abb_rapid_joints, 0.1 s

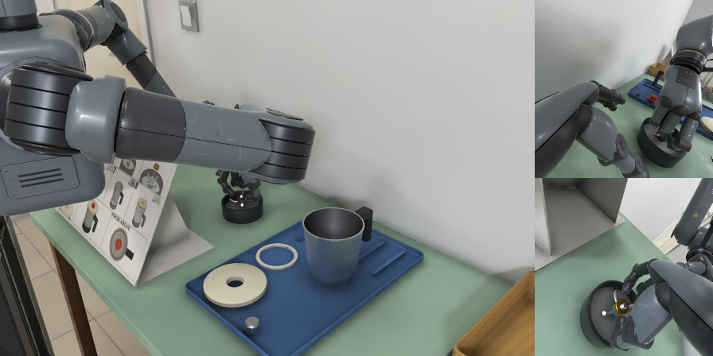R joints 70 24 -83 93 98 -49 -45, 420 148 43, 0 -1 -100, -46 89 -1, 20, tips 17 21 107, 26 71 109, 6 44 73, -13 40 65. L joints 56 84 -112 98 28 46 92, 455 246 67, -27 -79 -55, -92 38 -9, 96, tips 17 13 122, 29 -106 123, 6 -107 125, -13 -40 67. Torso joints 674. Base. Camera 140 -845 618, 29 84 -45, 94 -35 -4
T_ROB_R: MoveAbsJ [70.4,24.0,-82.9,93.0,98.0,-49.5,-44.9], vmax, fine, tool0;
T_ROB_R: g_MoveTo 20.2;
T_ROB_R: Set_thumb [17.1,21.0,107.4];
T_ROB_R: Set_index [26.2,71.2,108.8];
T_ROB_R: Set_middle [5.6,44.3,72.7];
T_ROB_R: Set_ring [-13.1,39.9,64.7];
T_ROB_L: MoveAbsJ [56.3,84.4,-112.1,97.8,27.8,46.3,91.7], vmax, fine, tool0;
T_ROB_L: g_MoveTo 96.0;
T_ROB_L: Set_thumb [16.9,12.9,121.9];
T_ROB_L: Set_index [29.1,-106.0,123.5];
T_ROB_L: Set_middle [5.6,-106.9,124.6];
T_ROB_L: Set_ring [-13.1,-40.2,66.7];
Set_torso [674.4];
Set_base [0.0,0.0,0.0];

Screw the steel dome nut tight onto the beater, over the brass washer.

T_ROB_R: MoveAbsJ [70.7,24.6,-82.6,93.8,98.2,-49.8,-44.4], vmax, fine, tool0;
T_ROB_R: g_MoveTo 20.5;
T_ROB_R: Set_thumb [17.2,20.5,107.4];
T_ROB_R: Set_index [26.3,71.4,108.8];
T_ROB_R: Set_middle [5.6,44.2,74.4];
T_ROB_R: Set_ring [-13.1,39.9,66.5];
T_ROB_L: Set_thumb [16.8,12.6,122.0];
T_ROB_L: Set_index [29.1,-105.9,123.5];
T_ROB_L: Set_ring [-12.9,-40.2,66.6];
Set_base [0.1,0.0,0.0];
